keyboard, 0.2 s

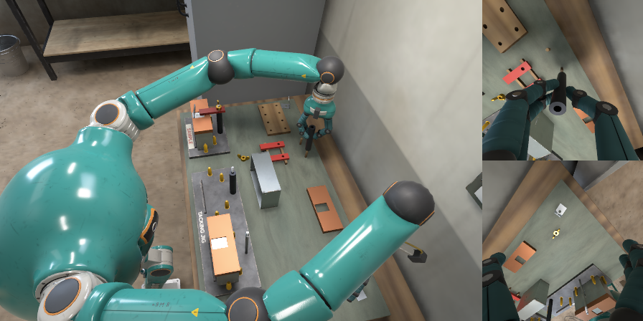R 265 660 250, -1 100 1, -53 0 -85, 126, tips 0 -92 134, 12 91 135, -12 91 135. L 232 718 666, 0 100 -2, 91 -1 -42, 8, tips 0 11 145, 12 -13 146, -12 -14 146. Base. Camera 854, 1 79 61, 100 -1 0

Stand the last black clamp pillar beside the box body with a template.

R> d2 L> a20 r23 s32 e5 x8
